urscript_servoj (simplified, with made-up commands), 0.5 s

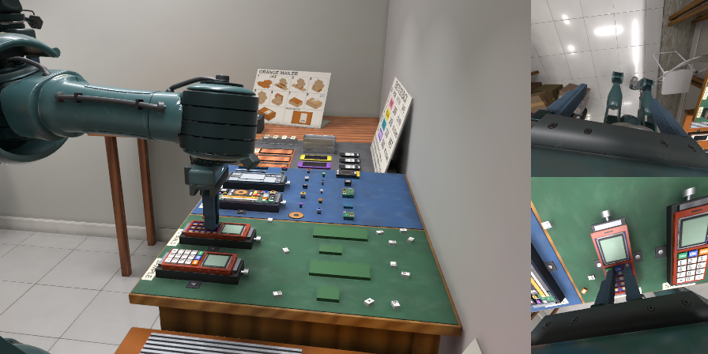R joints 102 88 -115 129 -98 80 112, 313 -355 43, 0 1 -100, -94 -33 0, 17. L joints 122 49 -90 124 -58 98 -102, 313 162 269, 0 0 -100, 0 -100 0, 110. Torso joints 370. Base. Camera -349 -828 428, 83 44 -34, 47 -88 0
right: servoj([1.7860, 1.5364, -2.0086, 2.2565, -1.7046, 1.3884, 1.9621])
right: rq_move(217)
left: servoj([2.1348, 0.8479, -1.5658, 2.1727, -1.0169, 1.7038, -1.7758])
left: rq_move(0)
set_torso([0.370])
set_base([0.000, 0.000, 0.0000])

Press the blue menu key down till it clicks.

right: servoj([1.7904, 1.5512, -1.9952, 2.2354, -1.6921, 1.4013, 1.9252])
set_base([0.000, 0.000, 0.0003])
